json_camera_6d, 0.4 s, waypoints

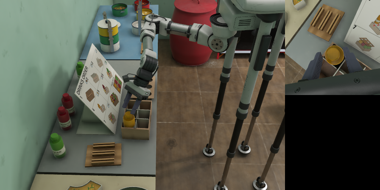R -61 61 1316, -40 88 24, -67 -46 58, 47. Base. Camera 1065, -3 -76 -65
{"arm": {"position": [-0.061, 0.061, 1.316], "rotation": [-0.621, -0.070, -0.781, -0.673, -0.464, 0.576], "gripper": 0.047}, "base": [0.000, 0.000, 0.000]}

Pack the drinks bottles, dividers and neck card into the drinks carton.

{"arm": {"position": [-0.060, 0.040, 1.300], "rotation": [-0.622, -0.069, -0.780, -0.673, -0.464, 0.577], "gripper": 0.047}, "base": [0.000, 0.000, 0.000]}
